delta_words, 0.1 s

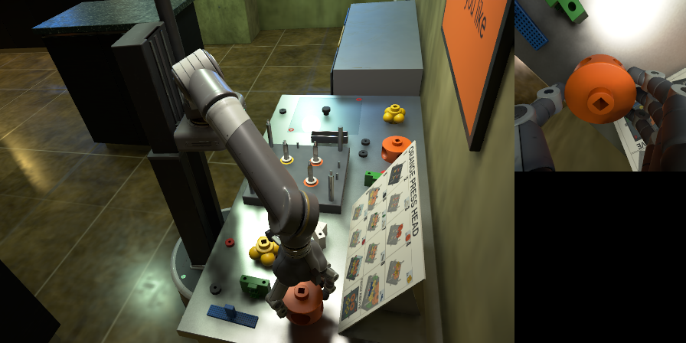R -3 781 484, 0 100 0, 82 0 57, 93, tips 0 -59 176, 30 44 178, 0 57 178, -30 44 178. Base. Camera 863, -9 63 77, 99 14 0

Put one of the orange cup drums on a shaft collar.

R up 1 close 15t500507500i500500500m500485499r500499500 B500500500
